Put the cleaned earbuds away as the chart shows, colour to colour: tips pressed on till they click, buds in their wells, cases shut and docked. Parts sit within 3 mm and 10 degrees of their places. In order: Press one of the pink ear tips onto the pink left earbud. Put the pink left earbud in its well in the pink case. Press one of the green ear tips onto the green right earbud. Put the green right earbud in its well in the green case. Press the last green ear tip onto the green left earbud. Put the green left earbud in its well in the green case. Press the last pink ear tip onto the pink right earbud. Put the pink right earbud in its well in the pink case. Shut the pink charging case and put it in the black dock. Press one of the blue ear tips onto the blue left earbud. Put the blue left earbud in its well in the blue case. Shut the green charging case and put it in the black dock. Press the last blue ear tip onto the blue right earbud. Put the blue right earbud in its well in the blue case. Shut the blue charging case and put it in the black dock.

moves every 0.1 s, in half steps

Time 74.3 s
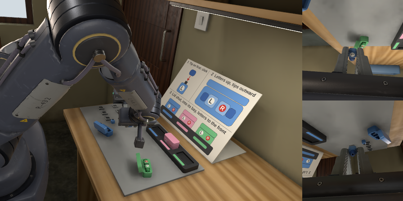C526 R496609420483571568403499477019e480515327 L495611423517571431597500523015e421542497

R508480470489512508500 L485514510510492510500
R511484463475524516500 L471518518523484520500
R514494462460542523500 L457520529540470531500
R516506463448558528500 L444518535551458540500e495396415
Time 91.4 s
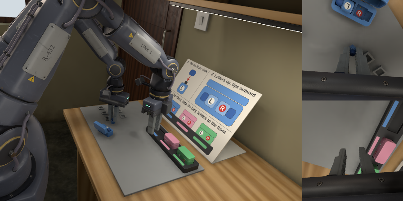C526 R516610415500600500558500582024e462508377 L476629457500600499405500532011e424512458

R450492520526508528500 L505442478488536484500
R410488535545516550500 L508414461481564469500
R383482547560522570500 L512400445475590454500
R382482551558520569500 L512424441479600443500
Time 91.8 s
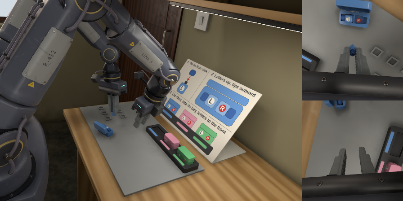C526 R500608422471591529566497575024e468507366 L478614450516597484429523566011e408507467

R400488548548516558500 L513458439484600434500
R432500536530510537500 L514482437492596424500
R465506522512504516500 L514490442497586423500
R485506510 L509498455500566434500
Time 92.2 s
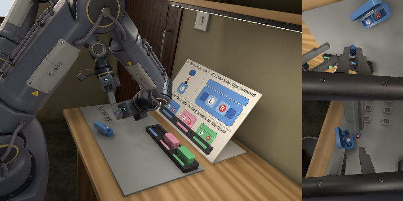C526 R486608429451571551572500569024e474510361 L480608438541581458502546589011e398513483

L506506469501544453500
L503506483501522473500
L500502491
hold
